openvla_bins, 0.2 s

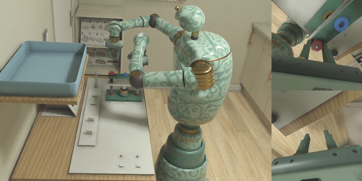R -149 -226 2030, -6 86 50, -98 -16 15, 42. L 16 -101 1768, -7 86 50, -58 -44 68, 32. Base. Camera 964, 7 -87 -50

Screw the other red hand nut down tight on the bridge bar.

128 128 128 128 128 128 97 128 128 128 128 129 128 102 128 128 128
